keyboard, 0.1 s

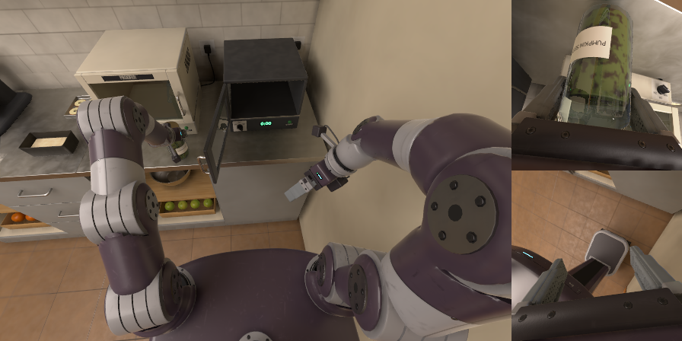R 127 488 280, -41 91 6, 73 29 62, 94. L -342 642 613, -18 71 68, -97 0 -25, 87. Camera 780, 0 83 56, 100 0 0

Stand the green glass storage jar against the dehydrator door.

L> s1 x17
